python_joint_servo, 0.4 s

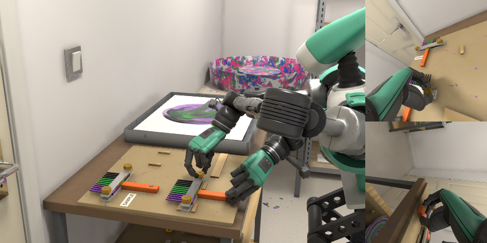R joints 97 -9 -93 106 25 -74 17, 383 268 33, 76 0 -65, 0 100 0, 14, tips 15 32 124, 24 65 126, 6 55 123, -10 43 56, -22 42 51. L joints 138 50 -119 127 72 -91 114, 487 192 50, 0 0 -100, -76 -65 0, 16, tips 17 -32 124, 24 -62 124, 6 -63 125, -10 -43 56, -22 -42 51. Torso joints 154. Base. Camera 243 1273 577, 25 -91 -32, -96 -26 0
right.servo_j([1.685, -0.165, -1.622, 1.853, 0.437, -1.292, 0.293])
right.gripper.move(0.014)
right.move_thumb(0.015, 0.032, 0.124)
right.move_index(0.024, 0.065, 0.126)
right.move_middle(0.006, 0.055, 0.123)
right.move_ring(-0.010, 0.043, 0.056)
right.move_little(-0.022, 0.042, 0.051)
left.servo_j([2.414, 0.865, -2.076, 2.217, 1.257, -1.584, 1.995])
left.gripper.move(0.016)
left.move_thumb(0.017, -0.032, 0.124)
left.move_index(0.024, -0.062, 0.124)
left.move_middle(0.006, -0.063, 0.125)
left.move_ring(-0.010, -0.043, 0.056)
left.move_little(-0.022, -0.042, 0.051)
torso.move(0.154)
base.move(0.000, 0.000, 0.000)

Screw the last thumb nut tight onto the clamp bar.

right.servo_j([1.688, -0.166, -1.620, 1.852, 0.441, -1.293, 0.289])
right.gripper.move(0.000)
right.move_thumb(0.018, 0.047, 0.119)
right.move_index(0.022, 0.051, 0.122)
right.move_middle(0.006, 0.053, 0.123)
left.servo_j([2.452, 0.913, -2.104, 2.251, 1.234, -1.519, 1.899])
left.gripper.move(0.000)
left.move_thumb(0.011, -0.053, 0.116)
left.move_index(0.022, -0.054, 0.122)
left.move_middle(0.005, -0.050, 0.119)
left.move_ring(-0.010, -0.042, 0.056)
left.move_little(-0.021, -0.041, 0.051)
torso.move(0.152)
